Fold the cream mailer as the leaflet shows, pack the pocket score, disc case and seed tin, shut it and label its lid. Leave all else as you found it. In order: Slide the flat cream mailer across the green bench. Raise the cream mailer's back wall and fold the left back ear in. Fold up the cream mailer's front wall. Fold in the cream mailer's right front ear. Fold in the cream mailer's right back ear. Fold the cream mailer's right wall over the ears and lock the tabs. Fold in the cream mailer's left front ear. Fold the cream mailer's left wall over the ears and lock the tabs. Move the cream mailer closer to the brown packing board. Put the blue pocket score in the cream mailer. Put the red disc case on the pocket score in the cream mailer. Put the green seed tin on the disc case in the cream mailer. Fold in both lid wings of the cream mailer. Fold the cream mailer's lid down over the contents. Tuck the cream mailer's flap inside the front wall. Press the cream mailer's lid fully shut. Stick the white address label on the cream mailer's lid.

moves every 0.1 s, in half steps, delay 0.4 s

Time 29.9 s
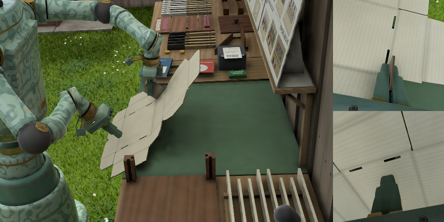C530 R444726604566575511425563522000e396675530 L469716656492600501506500600002e429648710

R469502443530504502500 L504542500498500461500
R463512446530504502500 L502544501498502461500
R457524448529504502500 L500542500499502463500
R452534454529504502500 L500530500500500475500
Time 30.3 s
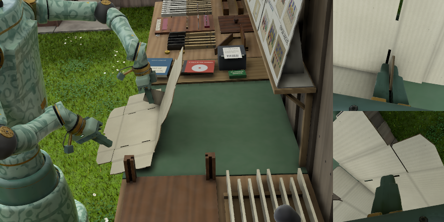C530 R436725587565571527426553541000e373663510 L470726656524597498506501600002e426652720

R452538463528504503500 L499520502
R468526479519502503500 L499516502
hold
hold
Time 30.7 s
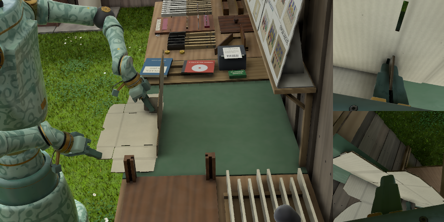C530 R427730576566564539427542554000e358655503 L470733656549587496506501600002e423659723

hold
R502500501
hold
L499520502501502507509
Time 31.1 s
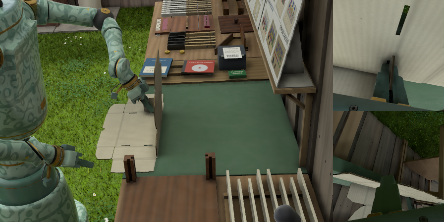C530 R423733573565562544427536558000e355654503 L470733656550586496506501600002e423660723

L499528502
L499532502
hold
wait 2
L500532504501498514500
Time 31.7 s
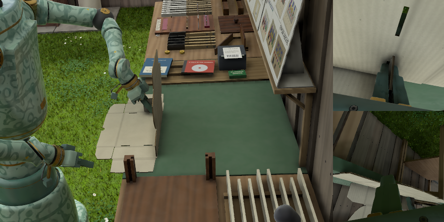C530 R423733573565562544427537557000e355654503 L470734656550586496507501600003e423660723

L501532507503498524500
L501532507504500527500
hold
hold
hold
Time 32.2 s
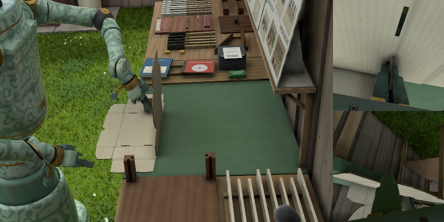C530 R422733573565562544427537557000e355654503 L470734655549587496506501600003e423660723

hold
hold
R506502501
R508504502
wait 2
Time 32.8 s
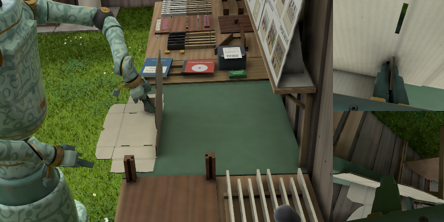C530 R422733573565562544427537557000e355654503 L470734655542591496507501600003e424659722

R505534525506504494500 L501530507503498508490
R507560556513508489500
R507548585516510486500e520600540
R509520602515510485500e520594547
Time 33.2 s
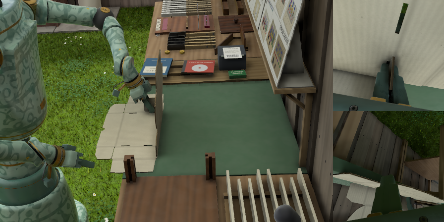C530 R423734573565562544427537557000e355655503 L470734655542591496507501600003e424659722

R512506610514510487500e521590554
R512504610513508489500e519586562
R514502607e525578565
R515498605e531566566
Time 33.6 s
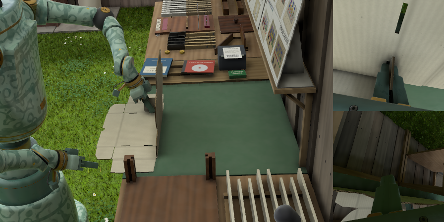C530 R424743587573551545433537565000e358669508 L470734655542591497507501600002e424659722

R514482593e532550560
R514462577e530530545
R512436545502500505500e530504516
R517418516503500511500e534480491 L501530507503500508500
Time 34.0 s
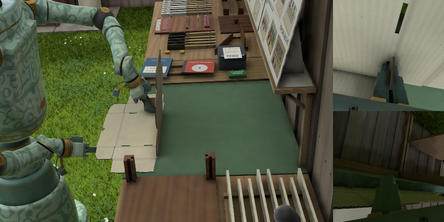C530 R427743613578543545439537570000e364691525 L470734655542591497507501600002e424659722

R527426501507498522500
R538444497511498531500
R549462497512498533500 L498532508
R556478496511498535500
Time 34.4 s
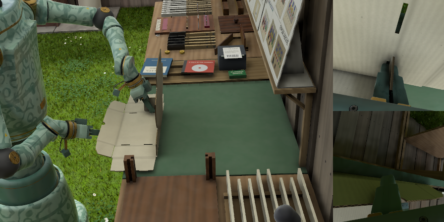C530 R428733624577545545438535570000e369695530 L470734655541591495507503600002e424659722

R561494496511498535500
R561508496511498535500
R555522495511498535500
R544526494512500533500
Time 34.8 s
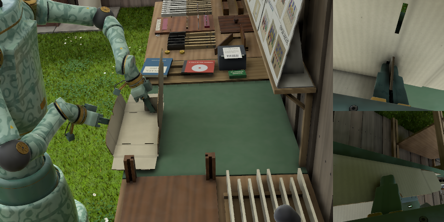C530 R436723624564558550431515571000e380687527 L470734656540591495506503600002e424659722

R530518495508502520500
R515510497
hold
hold
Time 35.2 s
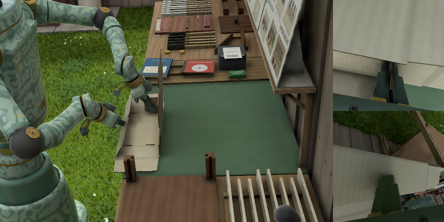C530 R446725623545569556429490569000e391677527 L470734656542591497505501600002e424659722

R480490474486496501500e499472481
R451478447473492504500
R439490427467490507500
R445512416467490507500
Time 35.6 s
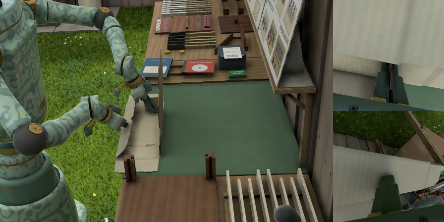C530 R448726623541570558430484569000e394674528 L470734656542591497505501600002e424659721

R464524406467488507500
R484524401467488507500
R504520403469490508500
R523516410471492507500
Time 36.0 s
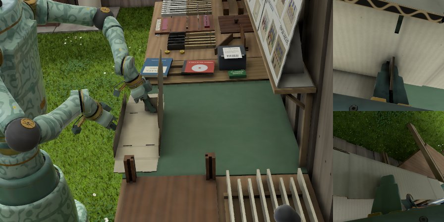C530 R437723612535581546425495566000e392666522 L470734656542591497505501600002e424659721

R550506440481496506500
R574498476
R580494511
R570492539
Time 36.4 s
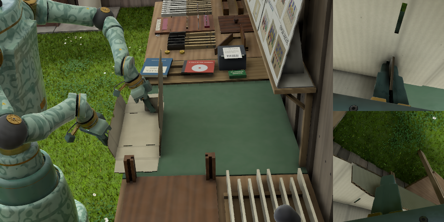C530 R434727592528591530420505559000e387659515 L470734656542591497504501600002e424659721

R544494562e558504549
R519498576
R495502579
R477506574
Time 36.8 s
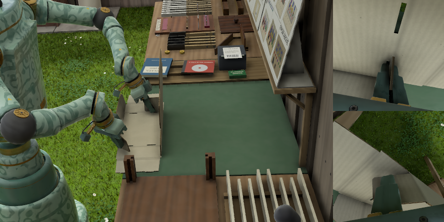C530 R448726590526593525419507558000e392657518 L470734656542591497504501600002e424659721

R464508556
R462508534
R475506516
hold
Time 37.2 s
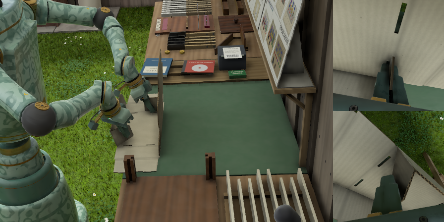C530 R450725606526593524419507558000e403659528 L470734656542591497506501600002e424659722

hold
hold
hold
hold
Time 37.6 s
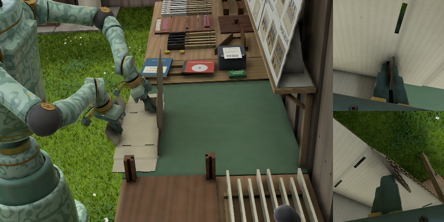C530 R443726612526593524419508558000e405661532 L470734656542591497506501600002e424659722

R503504499
hold
hold
hold
R538492518503506495500
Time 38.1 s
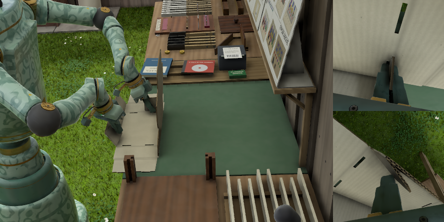C530 R443726612526593525419507558000e405661532 L470734656542591497506501600002e424659722

R574482530507512488500
R584472508509516487500
R578468469510518485500
R568470436510516485500
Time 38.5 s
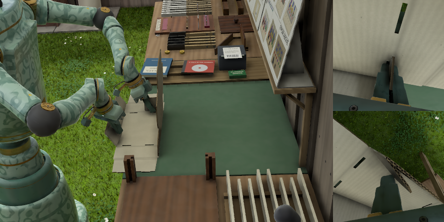C530 R444726612527593525419508559000e405661532 L470734656542591497506501600002e424659722

R559474423510516485500
R551478416509516487500
R546482413509516487500
R542486411509516487500e457486457
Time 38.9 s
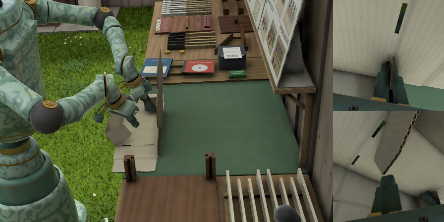C530 R460720611539588527428511569000e407661534 L470734656542591497506501600002e424659722

R544492417508514489500
R561518449505508491500
R569552485
R545564510
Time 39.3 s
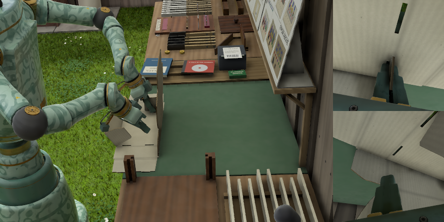C530 R471715592551581528438513577000e398659523 L470734656542591497506501600002e424659722

R502566517
R457564518
R433524519
R424524532
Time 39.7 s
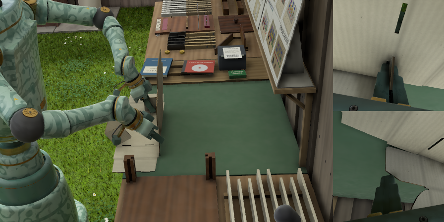C530 R484719583558577528443514581000e398660524 L470734656542591497506501600002e424659722

R435524545
R457524563e511524522
R482524581e532528542
R508522592e546530558
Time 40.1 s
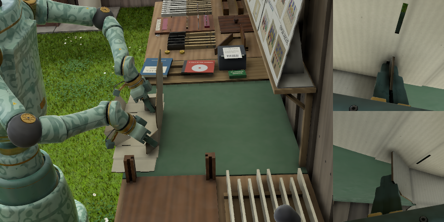C530 R474724587558577528443514581000e394663522 L470734656542591496507501600002e424659722

R535502580
R545498556
R544494532498498499500
R518468514490490493500
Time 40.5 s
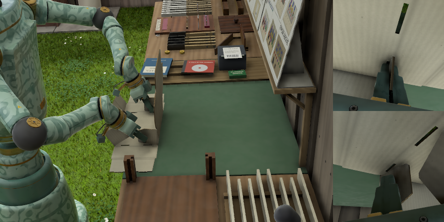C530 R467727601557578527443513581000e396668526 L470734656542591496507501600002e424659722

R490438502482480486500
R472430490477476483500
R464438483477476483500
R456462472477476483500
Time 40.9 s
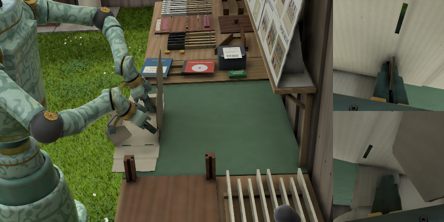C530 R475726611557578527442515580000e404671537 L470734656542591497506501600002e424659722

R449486460475474482500
R442498451475474482500e454482446
R438502449477476483500
R438502451476476485500
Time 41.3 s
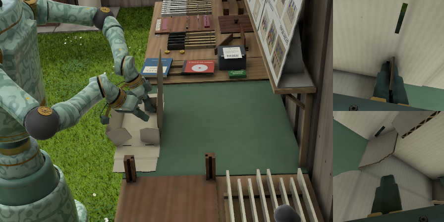C530 R468712609562574525432535565000e404664531 L470734656542591497506501600002e424659722

R438502451476476485500
R440506450477476483500
R445512450477476483540
R455532456477476483540
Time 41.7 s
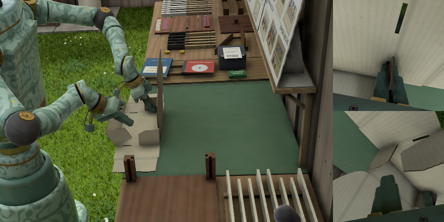C530 R455711598567570523428554543000e394660520 L470734656542591497506501600002e424659722

R467552460477476483540
R473566461477476483536
R477570463477476483500
R478570466477474483500
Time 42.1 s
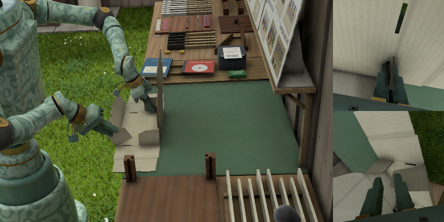C530 R441712587572565524430569519034e379657510 L470734656542591497506501600002e424659722

R478570466476474485500
R481574472476476485500e494516503
R488578480475476482500e505528512
R493582487477476483500e509538516
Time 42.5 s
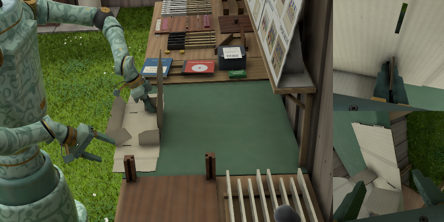C530 R435726579575560526439579494076e369658507 L470734656542591497506501600002e424659722

R496578491479478484500e510540519
R498548495487486491500
R501516498495494497500
hold
